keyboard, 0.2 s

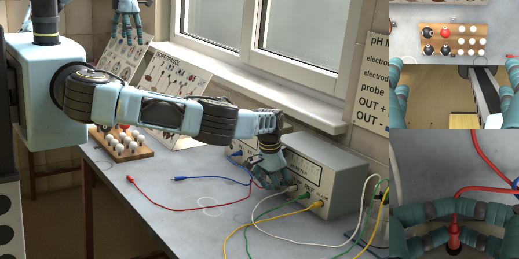R 259 642 1223, 16 98 9, -52 0 86, 0, tips 19 -4 107, 19 6 107, -19 11 107, -19 -11 108. L -207 286 1555, 0 100 0, 52 0 -86, 112, tips 19 66 131, 19 -66 131, -19 -66 131, -19 66 131. Base. Camera 663, 2 36 93, 100 -5 0

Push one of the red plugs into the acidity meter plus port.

R> d6 w3
